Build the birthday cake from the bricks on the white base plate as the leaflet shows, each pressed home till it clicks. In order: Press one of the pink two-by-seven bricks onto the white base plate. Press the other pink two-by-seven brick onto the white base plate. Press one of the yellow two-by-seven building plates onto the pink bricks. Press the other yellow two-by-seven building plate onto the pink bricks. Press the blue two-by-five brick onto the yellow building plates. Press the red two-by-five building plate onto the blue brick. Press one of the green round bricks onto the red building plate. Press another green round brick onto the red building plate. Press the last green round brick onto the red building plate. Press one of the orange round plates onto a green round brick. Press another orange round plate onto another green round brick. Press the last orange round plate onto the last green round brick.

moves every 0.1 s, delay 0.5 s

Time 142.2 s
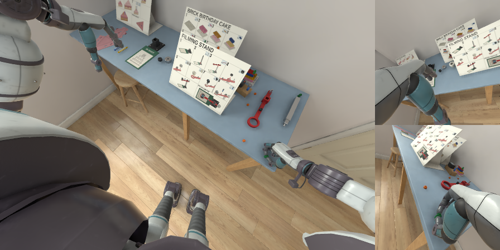C566 R607664279491599503487495599001t524542633i527572635m509554583e666542175 L427581361500600499469499405119t521514652i530370654m506370654e353594273

R500458511500501500500
R500456523500503500500
R501461536500505500500
R501471546500506500500
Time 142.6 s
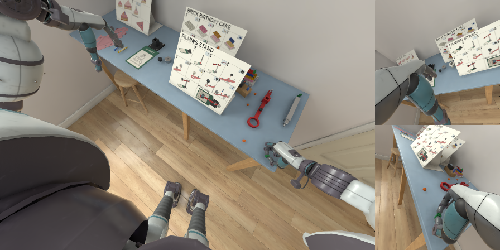C566 R607659279491600503487495599001t524542633i527572635m509555580e665538173 L427581361500600499469499405119t521514652i530370654m506370654e353594273

R501479552500507500500
R501484556500507500500e504539533
R502487557500507500500e503538538
R501489560501508499500e501540544
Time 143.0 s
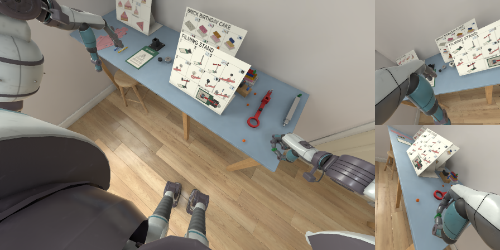C566 R608642288491600504491495600002t524542633i527572635m509556579e666533173 L427581361500600499469499405119t521514652i530370654m506370654e353594273

R500493559501508499500e498541546
R501497557500508499500e496538547
R501498557500508499500e493535549
R501500557501508499500e490533550
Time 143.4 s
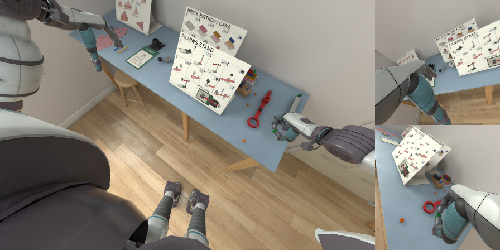C566 R608635310491600504501496600002t524542633i527572635m509556579e667548185 L427581361500600499469499405119t521514652i530370654m506370654e353594273

R501501557501508499500e488530549
R501501557501508499500e486527550
R501500558501508499500e484523550
R501502557501508499500e482521550
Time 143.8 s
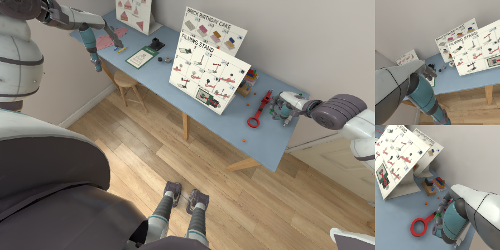C566 R608632334491600504512497599002t524542633i527572635m509556579e666564204 L427581361500600499469499405119t521514652i530370654m506370654e353593273

R501501557501508499500e480518549
R502501557501508499500e478516549
R502501557502508499500e477513549
R502502557501508498500e475510549
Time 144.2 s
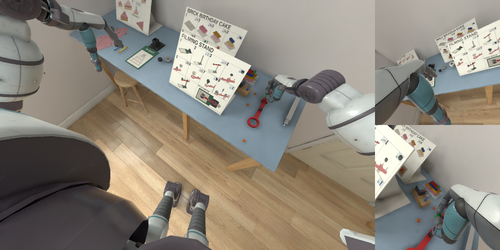C566 R609632358492600505523497597002t524542633i527572635m509556579e660575226 L427581361500600499469499405119t521514652i530370654m506370654e353594273

R501501557501508498500e473507549
R501500557502508499500e471504548
R502503556502508499500e468502547
R502508554501507499500e467502545
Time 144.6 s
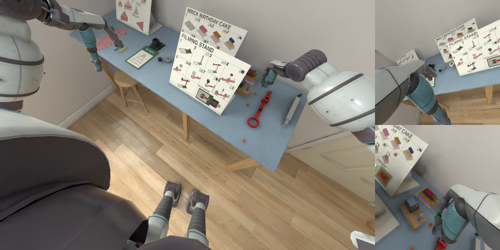C566 R609632379492600506532497595002t524542633i527572635m509556579e654580242 L427581361499600499469499405119t521514652i530370654m506370654e353593273

R502516548501506499500e466503540
R502524534501505498500e473506528
R502523518502503498500
R502520505
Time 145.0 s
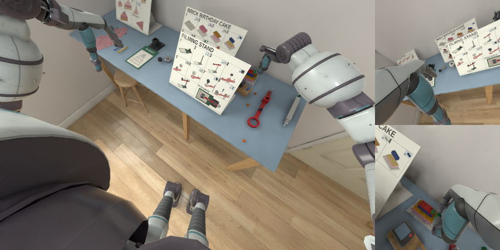C566 R609632405493600507543497590002t524542633i527572635m509556579e639582267 L427581361500600499469499405119t521514652i530370654m506370654e353593273

hold
R501502499
hold
hold
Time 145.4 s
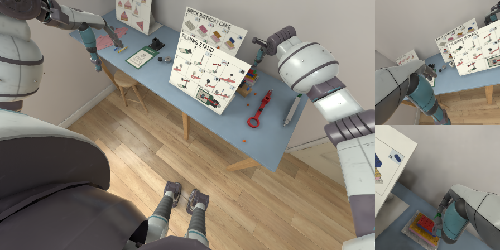C566 R610638420494600507549497587002t524542633i527572635m509556579e629583279 L427581361500600499469499405119t521514652i530370654m506370654e353593273

hold
R501504500
R501508500501500500500t502507497i502491495
R500511501
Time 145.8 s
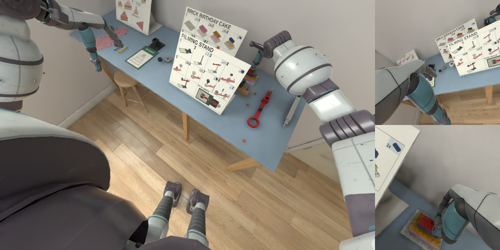C566 R610642420494600508549496587002t524542633i527572635m509556579e627585280 L427581361500600499469499405119t521514652i530370654m506370654e353594273

R500512501
R500512501
R500512500
R500510499
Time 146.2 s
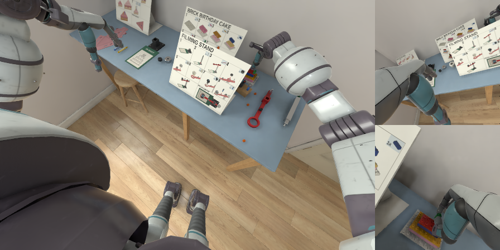C566 R610643420495599509549495587002t524542633i527572635m509556579e627585280 L427581361500600499469499405119t521514652i530370654m506370654e353594273

R500508499
hold
hold
hold
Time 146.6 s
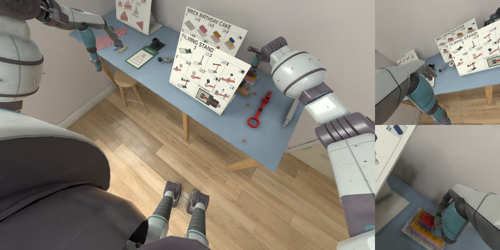C566 R610648421495599509549495587002t524541633i527572635m509556579e626588280 L427581361500600499469499405119t521514652i530370654m506370654e353594273

hold
R500502499
R500500498
hold
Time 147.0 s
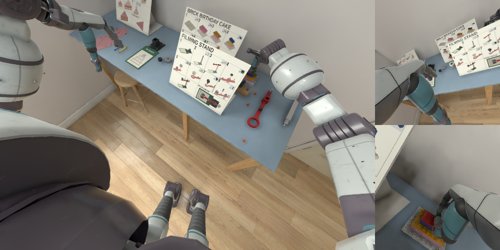C566 R610649421495599509549494587002t525541632i528572634m509556579e625588280 L427581361500600499469499405119t521514652i530370654m506370654e353594273

R501502499
R501505500
R500508500
R500511500
R501514500
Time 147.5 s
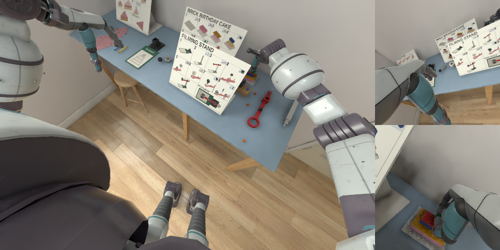C566 R610649420495599509549495587002t525541632i528571635m509556579e626588279 L427581361500600499469499405119t521514652i530370654m506370654e353594273

hold
hold
R500504500
R500502500
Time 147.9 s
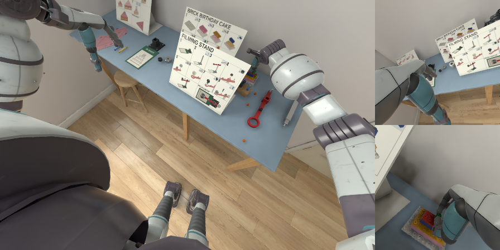C566 R610649421495599509549494587002t525541632i528571634m509556579e625589280 L427581361500600500469500405119t521514652i530370654m506370654e353594273

Re502497500
R500502500
hold
hold
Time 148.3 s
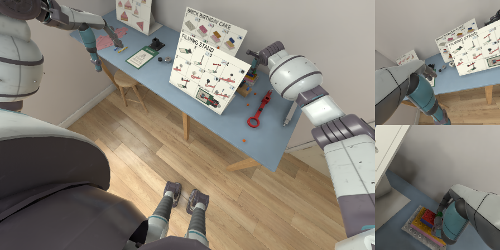C566 R610651421494599509549495587002t525541632i528571634m509556579e625589280 L427581361500600499469499405119t521514652i530370654m506370654e353594273

R500501500
hold
R500505500
R500508499
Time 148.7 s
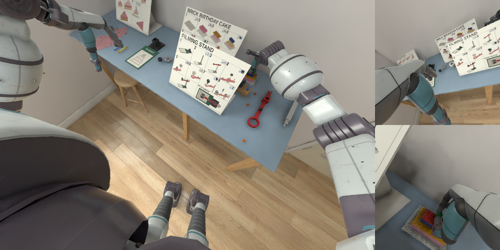C566 R610651420495599509550495587002t525541632i528571634m509556579e625588279 L427581361500600499469499405119t521514652i530370654m506370654e353594273

R500509499t500509497i501493497
R500508499
R500505500
R501502500
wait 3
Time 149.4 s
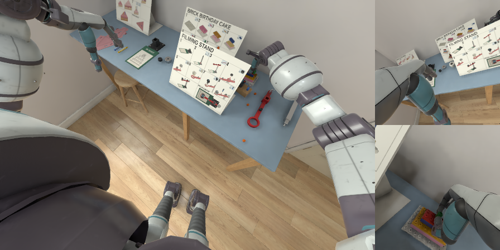C566 R610651421495599510549494587002t525541632i527571634m509556579e625589280 L427581361500600500469500405119t521514652i530370654m506370654e353594273

hold
R500496500
R500492500
R500492500
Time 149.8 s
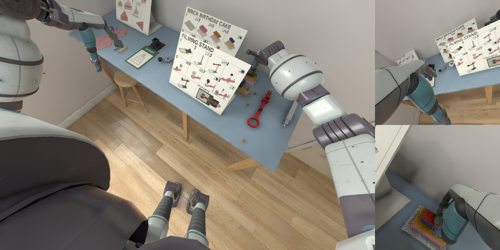C566 R610651420494599509549495587002t524541632i527572634m509556579e625588279 L427581361500600499469499405119t521514652i530370654m506370654e353594273

hold
R500502500
R500503500
R499503500
R499501501
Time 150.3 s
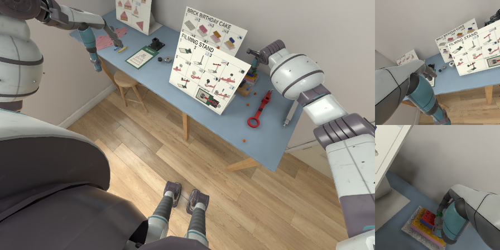C566 R610649420495599509549495587002t524541632i527572635m509556579e626588279 L427581361500600499469499405119t521514652i530370654m506370654e353593273

hold
R499500501
R499500499
hold
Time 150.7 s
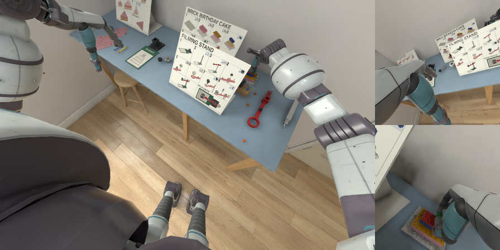C566 R610649420495599509549495587002t524541632i527572635m509556579e626588279 L427581361500600499469499405119t521514652i530370654m506370654e353594273

R501501498
R503501498
hold
R503500500
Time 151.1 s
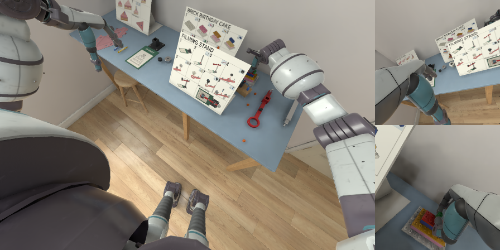C566 R610650421495599509549495587002t524541632i527572635m509556579e625588279 L427581361500600499469499405119t521514652i530370654m506370654e353594273

R501500501
R500500502
R498500502
R498500502
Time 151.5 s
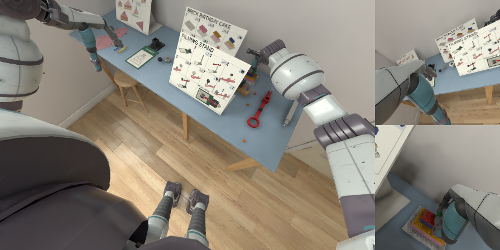C566 R610650420495599509549495587002t524541632i527572635m509556579e626588279 L427581361500600499469499405119t521514652i530370654m506370654e353594273

R498500500
R500501499
R500504498
R500507499
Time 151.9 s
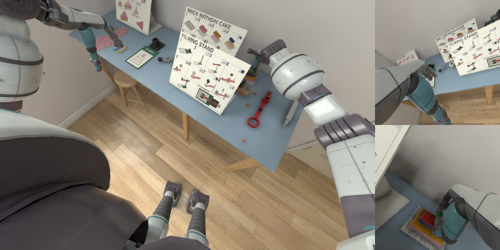C566 R610650420495599509549495587002t524541632i527572635m509556579e626588279 L427581361500600499469499405119t521514652i530370654m506370654e353594273

R500510500
R500510500
Rt502508497i501492496
hold
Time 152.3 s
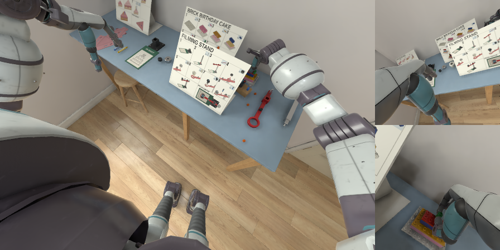C566 R610650420495599509549495587002t524541632i527572635m509556579e625588279 L427581361500600499469499405119t521514652i530370654m506370654e353594273

R500505500
R500502500
R500501500
hold
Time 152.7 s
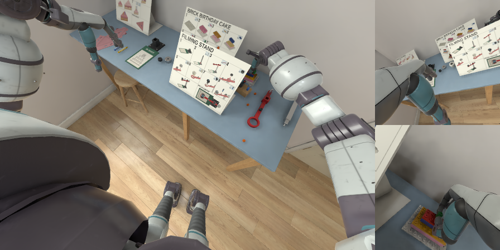C566 R610652421494599509549495587002t524542631i527572635m509556579e625589280 L427581361500600500469500405119t521514652i530370654m506370654e353594273

R500501500
hold
R500500500
R500496500e502495501
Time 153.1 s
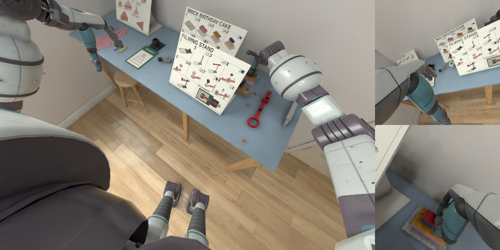C566 R610651420494599509549495587002t524542632i527572634m509556579e625589279 L427581361500600499469499405119t521514652i530370654m506370654e353594273

R500491500
hold
R500499500
R500502501
R500502501
R499503500
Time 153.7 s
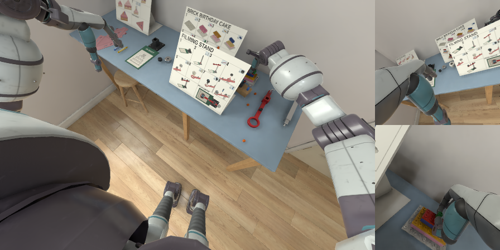C566 R610651420494599509549495587002t524541632i527572634m509556579e625589279 L427581361500600499469499405119t521514652i530370654m506370654e353594273

R499502500
R498500501
hold
R499500500
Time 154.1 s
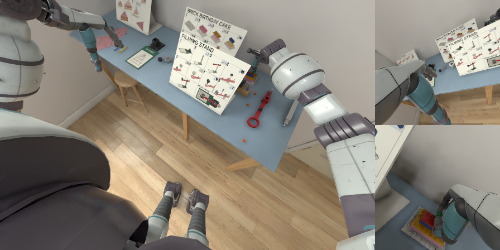C566 R610649421495599509549495587002t524541632i527572634m509556579e625588280 L427581361500600499469499405119t521514652i530370654m506370654e353594273

R500500498
R501500497
R503500498
R504501499
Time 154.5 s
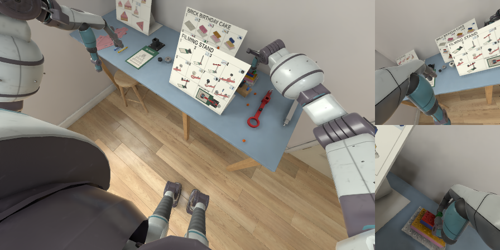C566 R609650421495599509549495587002t524541632i527572634m509556579e625588280 L427581361500600499469499405119t521514652i530370654m506370654e353594273

R503501500
R502501501
R500500502
R498500502
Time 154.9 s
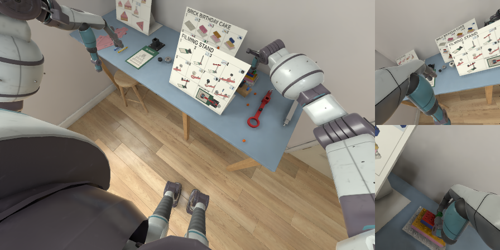C566 R610650420495599509549495587002t524541632i527572634m509556579e626588279 L427581361500600499469499405119t521514652i530370654m506370654e353594273

R497500502
hold
R499500499
R500501498
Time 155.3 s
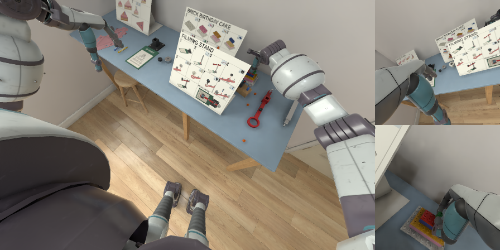C566 R611650420495599509549495587002t524541632i527572634m509556579e626588279 L427581361500600499469499405119t521514652i530370654m506370654e353594273

R500503499
R500504500
R500506500
R500506500
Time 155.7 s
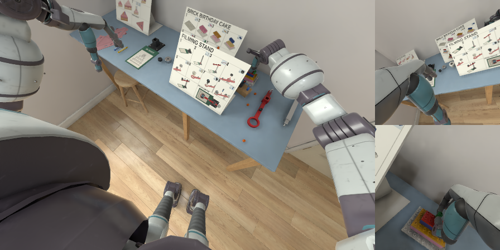C566 R610650421495599509549495587002t524541632i527572634m509556579e625588280 L427581361500600499469499405119t521514652i530370654m506370654e353594273

R500507500
R500509500
R500510500
Rt502508499
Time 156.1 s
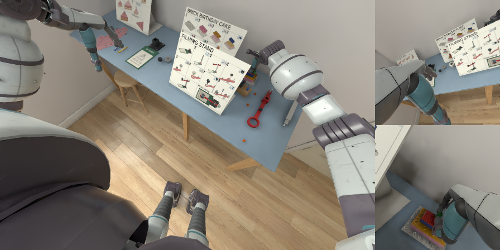C566 R610651421495599509549495587002t524541632i527572634m509556579e625589279 L427581361500600499469499405119t521514652i530370654m506370654e353594273

hold
R501508500
R501506500
R500504500
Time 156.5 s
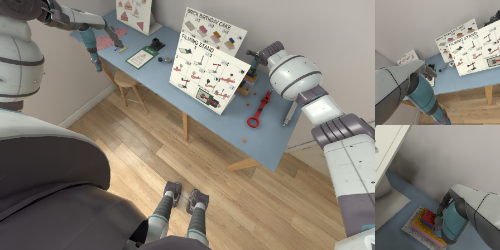C566 R610652421494599509549494587002t524541631i527572634m509556579e625589280 L427581361500600500469500405119t521514652i530370654m506370654e353594273

R500502500
hold
R500502500
hold
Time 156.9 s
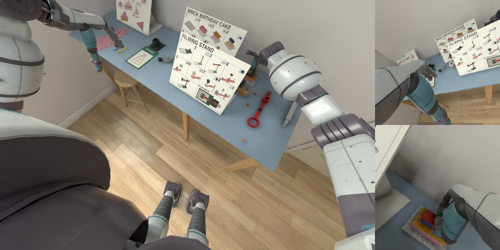C566 R610652421494599509549495587002t524541632i527572634m509556579e625589280 L427581361500600499469499405119t521514652i530370654m506370654e353594273

hold
R500497500
R500492500
hold
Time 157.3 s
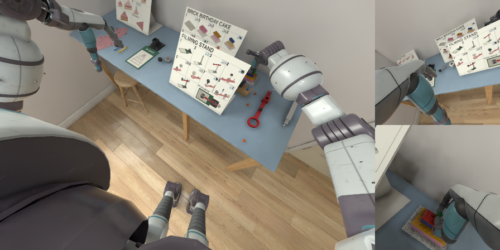C566 R610651421494599509549495587002t524542633i527572634m509556579e625589279 L427581361500600499469499405119t521514652i530370654m506370654e353594273

R501497499
R501502499
R500503500
hold
